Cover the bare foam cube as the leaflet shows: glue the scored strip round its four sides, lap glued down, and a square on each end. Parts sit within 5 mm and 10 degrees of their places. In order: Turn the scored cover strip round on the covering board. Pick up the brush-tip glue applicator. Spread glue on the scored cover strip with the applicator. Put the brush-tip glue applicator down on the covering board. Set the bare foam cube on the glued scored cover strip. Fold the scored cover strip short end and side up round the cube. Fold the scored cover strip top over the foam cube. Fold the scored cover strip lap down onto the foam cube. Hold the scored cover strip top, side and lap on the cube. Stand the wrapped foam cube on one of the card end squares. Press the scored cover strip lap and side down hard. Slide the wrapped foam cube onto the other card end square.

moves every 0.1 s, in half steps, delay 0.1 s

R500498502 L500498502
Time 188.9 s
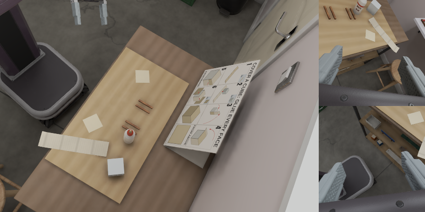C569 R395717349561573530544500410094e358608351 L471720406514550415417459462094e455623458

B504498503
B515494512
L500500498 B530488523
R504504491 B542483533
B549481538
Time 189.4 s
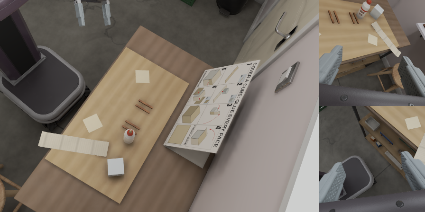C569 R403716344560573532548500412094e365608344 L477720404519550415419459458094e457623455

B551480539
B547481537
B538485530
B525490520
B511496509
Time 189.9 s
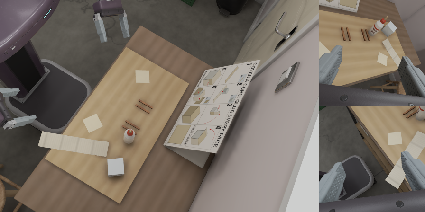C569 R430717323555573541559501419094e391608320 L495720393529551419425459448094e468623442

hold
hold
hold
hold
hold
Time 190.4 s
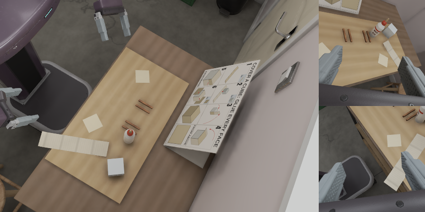C569 R430716324555573541560500420094e394608318 L495720394530550419426459447094e469623441

hold
hold
hold
R498502502 L498502502
R500512500e500514500 L500512500e500514500
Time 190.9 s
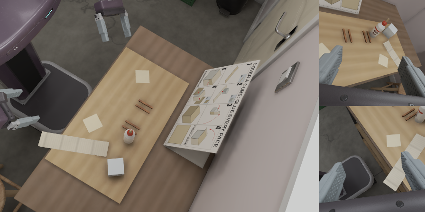C569 R430717323555573541560500420094e394608318 L495720393530550419426459447094e470623441

R500526500e500528502 L500526500e498528500
R500538502e500540500 L500538500e500540500
R498548502e501548494 L498548502e506548501
R498552502e502550491 L498552502e506552501
R500548500e501548496 L500548502e502548500
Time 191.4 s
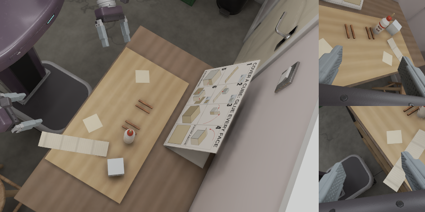C569 R431727324555573541560500420094e395616317 L495730393530550419426459447094e470631441

R500542500e500544502 L500542500e498544500
R498540500e498542502 L498540500e498542500
R498542502e500544500 L498542502e500544500
R498542502e500544500 L500542502e500544500
R500540500e500542502 L500540500e498542500
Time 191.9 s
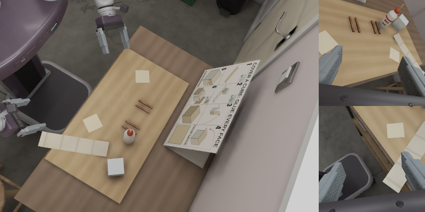C569 R431739324555573541560500420094e395629316 L495743393530550419426459447094e471644441

R500540500e498542502 L498540500e498540500
R498538500e499540504 L498538502e498540500
R498528502e498532511 L500530502e492532502
R498516502e498518509 L500516500e492518500
L498504500
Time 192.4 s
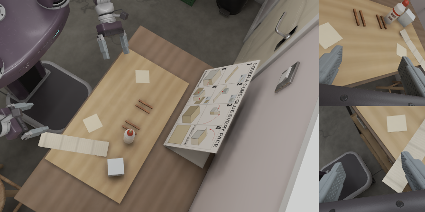C569 R431749323555573541560500420094e395640317 L496752393530550419426459447094e470654441

hold
hold
hold
R500498500
R509506494498506500480
R525518484496520501500
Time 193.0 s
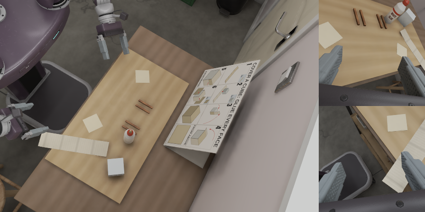C569 R431749323555573541560500420094e394640318 L495753393530550419426459447094e469655441

R545532472495534505500
R561544458492546510500
R568550453491554514500
R567554451494556518500
R560554456496554519500
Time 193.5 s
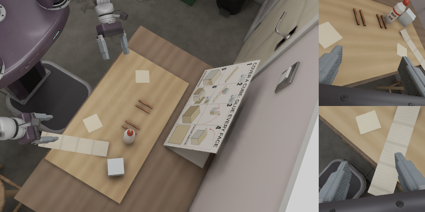C569 R444759315559578518530499405074e404646317 L495753393530550419426459447094e469655441

R550552465498550521500
R534544476500540518500
R522534487499528515500
R511522496500518508500
R502508500
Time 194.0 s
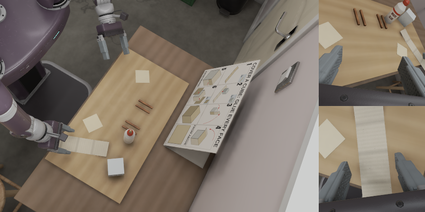C569 R457772307548588496491501400074e419654320 L496753393530550419426459447094e469655441

R498500500498504500500
hold
hold
hold
R506512499500498500500
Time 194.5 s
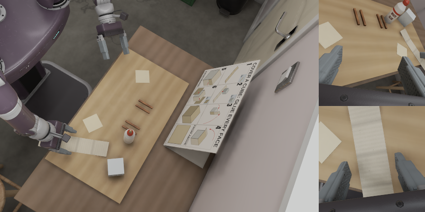C569 R457773307546588494487500401074e420655321 L495753393530550419426459447094e469655441

R514524499
R514526499
R512522499
R508514500
R504510501
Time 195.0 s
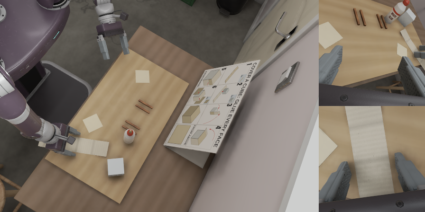C569 R461779306546588494488500401074e424660319 L495753393530550419426459447094e469655441

hold
hold
hold
R504504499
R504500499502500500497
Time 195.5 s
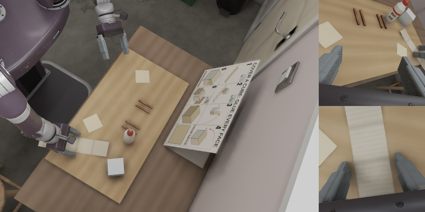C569 R461779306546588494487499401074e424661319 L495753393530550419426459447094e469655441

hold
R500500502500498500497
hold
R498500502500500498497
hold
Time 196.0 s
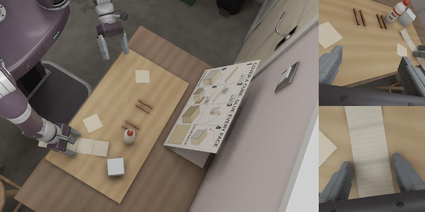C569 R461779306546588494488499401065e425661320 L495753393530550419426459447094e469655441

R498500500502500500497
hold
R500500500500500500497
hold
R500500500500500500497
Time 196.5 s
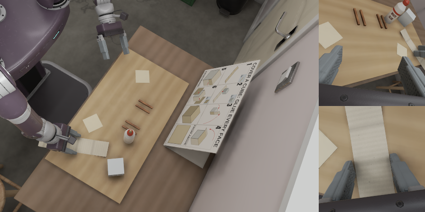C569 R461779306547588494487500401060e424661319 L495753393530550419426459447094e469655441

hold
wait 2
R498496502
R498488502
R504476509
R513470522500498500500
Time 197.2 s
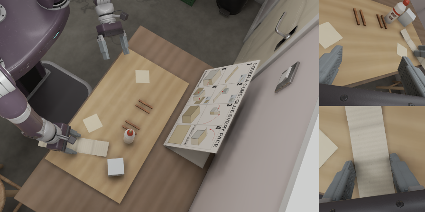C569 R461778306546588494487500401059e424660320 L496753393530550419426459447094e469655441

R523478538500484500500
R529492549500470500500
R532498552500466500500
R532500554502464500500
R530500555502464500500
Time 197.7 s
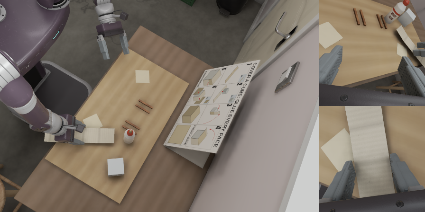C569 R468774317546589502505499400059e427656326 L495753393530550419426459447094e469655441

R530500555502464498500
R530498555502464498500
R530498555502464500500
R530498555500464500500
R530498555500464498500
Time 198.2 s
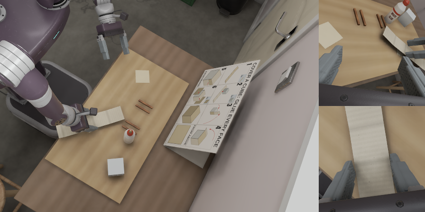C569 R477774331543589517538500407059e435657331 L495753393530550419426459447094e469655441

R530498555502464498500
R530500553502464500500
R529500551502464500500
R528498553502464500500
R528498553502466500500
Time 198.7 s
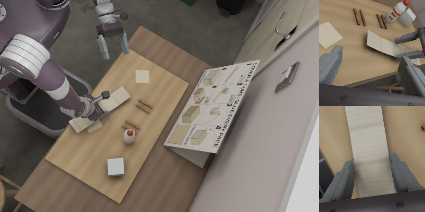C569 R485775346535589531566500425059e443658337 L496753393530550419426459447094e469655441

R530498553500466500500
R527498551500464498500
R527498551502464498500
R527498551502466500500
R527498549502466500500
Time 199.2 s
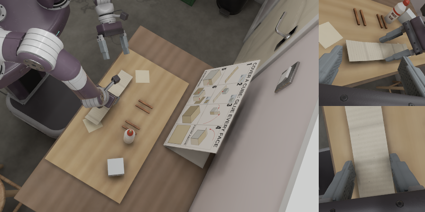C569 R493775361523589540587500451059e450661344 L496753393530550419426459447094e469655441

R529498549502466500500
R527500547500468500500
R515510530500480498500
R504518509
R498518500502500500500
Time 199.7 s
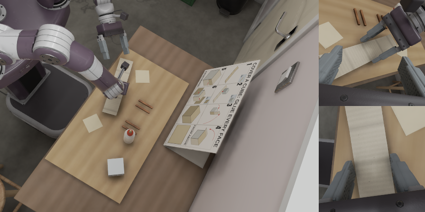C569 R500776373510589545598500478059e455667351 L496753393530550419426459447094e469655441

R498514498
R498508498
R498504498500500498521
hold
R500502500500500500500
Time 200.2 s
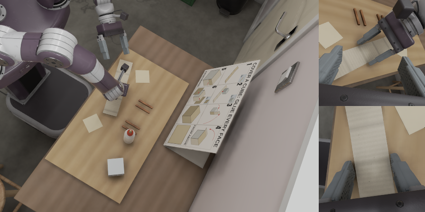C569 R500779373510588546598500478076e457670351 L496753393530550419426459447094e469655441

R500500500
hold
hold
hold
R498498500 L499500496500502498500
R498480500 L507504474499508494500
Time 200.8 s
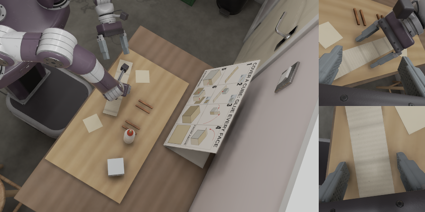C569 R500779373510588546598500478080e457670351 L496753393530550419425459447094e469655441

R495460495500504500500 L515508446496514489500
R478438472501518504500 L523512415492520483500
R458428446501534506500 L531514395491526477500
R442436422501536506500 L533514387491528475500
R432450412503532505500 L533516387489526478500
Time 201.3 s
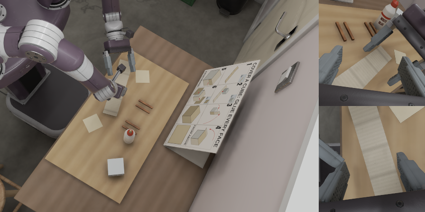C569 R495766365516588544592502462080e449659348 L502757373521542412412468464094e475663431

R427462407504528507500 L533516387487526478500
R426470405501524506500 L533516387487528478500
R424474406501524506500 L531518389485530479500
R424476406501524506500 L528518392485532477500
R426478405501526506500 L518520404483530477500
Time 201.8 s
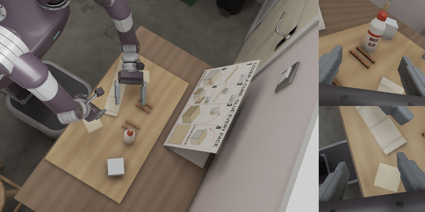C569 R476756339524588541579507440080e433647334 L512762342502528404401484494094e484681414

R426482405501526506500 L509520420484528481500
R432486414503528505500 L501518447486524485500
R443486426503528505500 L497514468489518488500
R460490449502528508500 L497506484494508493500
R475496471501524506500
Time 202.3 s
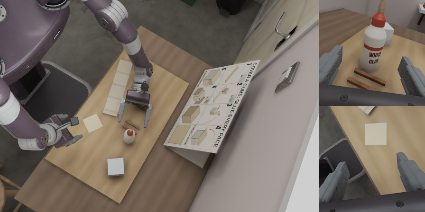C569 R459752315530588537561512422080e418643322 L514767325483517403402499517094e490701405

R487498486501514504500
hold
hold
R500500502500500500500
L498498502
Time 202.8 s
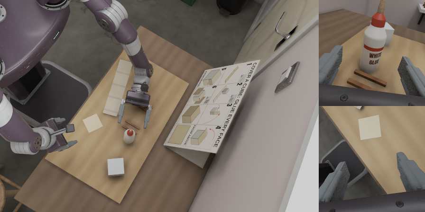C569 R457752313531588535553514417080e416642321 L514767325483517403401500517094e490701404

R498498502
hold
R497496503 L498496502
R497496505
L500496502
hold
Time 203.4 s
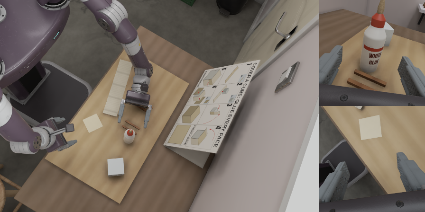C569 R457752313532588535553514417080e415642321 L514767325483518403401500517094e489701404

L498498502
hold
L496500489
L490504463
L487506450
L487506450
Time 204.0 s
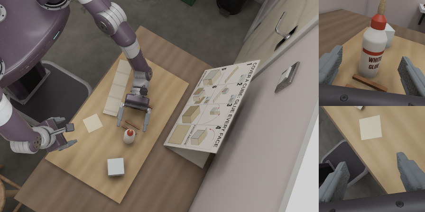C569 R457752313532588535553514417080e415642321 L513768320483517403401500517094e489703402

L490506461
L492502473
L495500485
L499498494498500498500
hold
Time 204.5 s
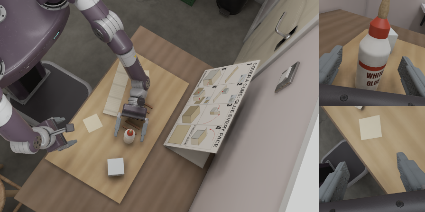C569 R457752313532588535553514417080e415642321 L511769312483517403401500517094e486706397

L498498502500500500500
L498498502500500500460
L498498502500500500460
L498498502500500500460
L498498502500500500460
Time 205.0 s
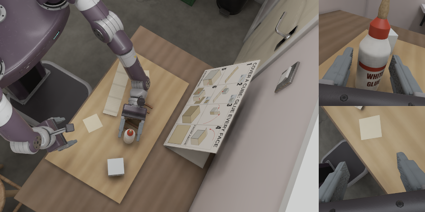C569 R457752313532588535553514417080e415642321 L511769312483517403402500517052e486707397

L498498502500500500460
L498498502500500500490
L498498502500500500490
L498498502500500500490
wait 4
L495470503500500502500
L487444505502498510500
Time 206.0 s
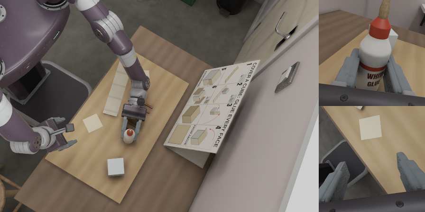C569 R457752313532588535553514417080e415642321 L511769312483517403402500517041e486707397

L473432506508494537500
L459438509517488568500
L457452509520484584500
L461466508521482590500
L463478508522480591500
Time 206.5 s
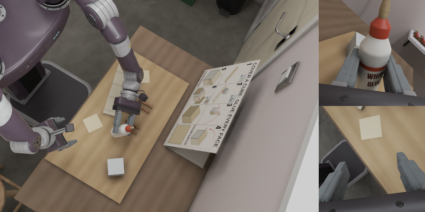C569 R456752313532588535553514417080e415642321 L502755313484521403414449503041e482688397

L463482508524480591500
L463486508523478589500
L463490510523476589500
L465492510523476587500
L465494508523474587500
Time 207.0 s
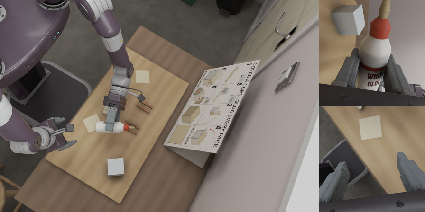C569 R457752313532588535553514417080e415642321 L493752315485528405484405475041e477677396

L465500508523472587500
L465502510523472587500
L465504510525470587500
L463506510524470585500
L463512510524468585500
